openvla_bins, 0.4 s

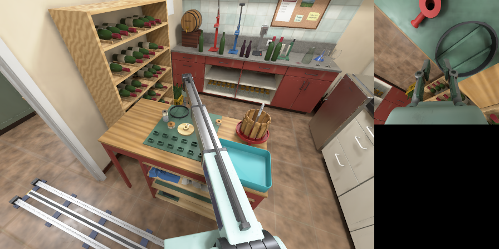R -1 -179 1277, 1 73 69, -85 37 -38, 30. Base. Camera 828, 0 -73 -69

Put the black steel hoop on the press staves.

129 130 131 127 129 128 79 128 128 128
